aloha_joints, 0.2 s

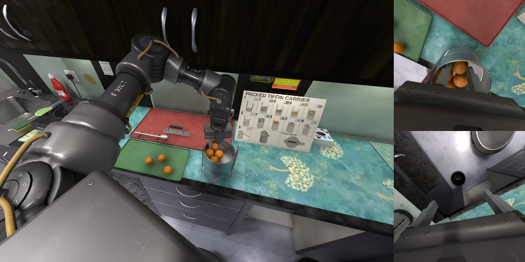R joints -5 132 -6 120 -57 30 128, 355 -524 327, 0 0 -100, 0 100 0, 110. L joints 105 25 -118 102 -66 9 22, 526 203 154, 0 0 -100, 60 -80 0, 37. Torso joints 803. Base. Head 33 44. Camera 119 44 663, 61 39 -69, 54 -84 0
[1.833, 0.432, -2.060, 1.773, -1.158, 0.159, 0.387, 0.34, -0.085, 2.305, -0.103, 2.088, -0.997, 0.524, 2.240, 1.00, 0.803, 0.000, 0.000, 0.000, 0.570, 0.768]

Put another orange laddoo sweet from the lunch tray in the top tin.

[1.832, 0.431, -2.060, 1.771, -1.158, 0.159, 0.387, 0.43, -0.085, 2.305, -0.103, 2.088, -0.997, 0.524, 2.240, 1.00, 0.803, 0.000, 0.000, 0.000, 0.570, 0.768]
